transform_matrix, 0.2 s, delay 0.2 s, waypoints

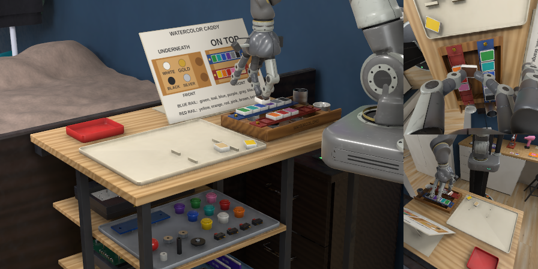R 509 -183 124, 0 0 -100, 88 -47 0, 16, tips 0 -22 176, 30 114 166, 0 17 178, -30 115 165. Camera -444 1458 639, 55 -77 -33, -82 -58 -1
matrix: 0.469 0.883 0.002 0.509 0.883 -0.469 0.003 -0.183 0.004 0.001 -1.000 0.124; gripper: 0.016; thumb: 0.000 -0.022 0.176; index: 0.030 0.114 0.166; middle: 0.000 0.017 0.178; ring: -0.030 0.115 0.165

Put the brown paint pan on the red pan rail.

matrix: 0.374 0.927 0.003 0.455 0.927 -0.374 0.003 -0.267 0.004 0.001 -1.000 0.129; gripper: 0.001; thumb: 0.000 -0.018 0.175; middle: 0.000 0.013 0.177
